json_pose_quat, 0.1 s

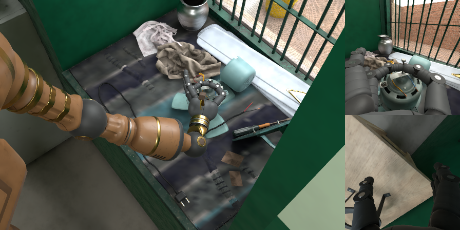R 579 -237 276, 0 0 -100, 0 100 0, 126, tips 0 -75 145, 23 74 147, 0 74 147, -23 74 147. L 486 620 163, 13 99 0, 99 -13 0, 0, tips 0 9 129, 23 -82 143, 0 -5 130, -23 -82 143. Camera 445 -69 1093, -6 51 -86, 99 11 0
{"right": {"position": [0.579, -0.237, 0.276], "rotation": [0.000, 0.000, -1.000, 0.000], "gripper": 0.126, "thumb": [0.000, -0.075, 0.145], "index": [0.023, 0.074, 0.147], "middle": [0.000, 0.074, 0.147], "ring": [-0.023, 0.074, 0.147]}, "left": {"position": [0.486, 0.620, 0.163], "rotation": [0.465, -0.533, -0.465, -0.532], "gripper": 0.000, "thumb": [0.000, 0.009, 0.129], "index": [0.023, -0.082, 0.143], "middle": [0.000, -0.005, 0.130], "ring": [-0.023, -0.082, 0.143]}}

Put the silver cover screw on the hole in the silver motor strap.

{"right": {"position": [0.579, -0.236, 0.276]}, "left": {"position": [0.486, 0.620, 0.160], "thumb": [0.000, 0.007, 0.127], "middle": [0.000, -0.001, 0.128]}}
